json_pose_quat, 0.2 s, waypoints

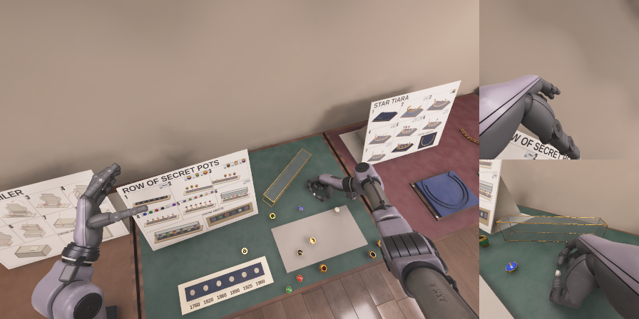R 449 -416 0, -15 52 -84, 96 28 0, 12, tips 16 28 109, 23 65 110, 5 44 75, -11 40 66, -27 37 60. L 482 169 407, 43 -90 -13, -88 -38 -28, 96, tips 15 12 123, 26 -105 124, 5 -106 125, -16 -106 122, -40 -102 103. Base. Head -17 60. Camera 223 -20 877, 47 -15 -87, -30 -96 0
{"right": {"position": [0.449, -0.416, 0.000], "rotation": [0.226, -0.576, -0.767, -0.171], "gripper": 0.012, "thumb": [0.016, 0.028, 0.109], "index": [0.023, 0.065, 0.110], "middle": [0.005, 0.044, 0.075], "ring": [-0.011, 0.040, 0.066], "little": [-0.027, 0.037, 0.060]}, "left": {"position": [0.482, 0.169, 0.407], "rotation": [0.268, 0.571, -0.489, 0.603], "gripper": 0.096, "thumb": [0.015, 0.012, 0.123], "index": [0.026, -0.105, 0.124], "middle": [0.005, -0.106, 0.125], "ring": [-0.016, -0.106, 0.122], "little": [-0.040, -0.102, 0.103]}, "base": [0.000, 0.000, 0.000], "head": [-0.300, 1.050]}

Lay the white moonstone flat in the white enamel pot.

{"right": {"gripper": 0.005, "thumb": [0.016, 0.033, 0.109], "index": [0.023, 0.060, 0.110], "ring": [-0.011, 0.040, 0.067]}}
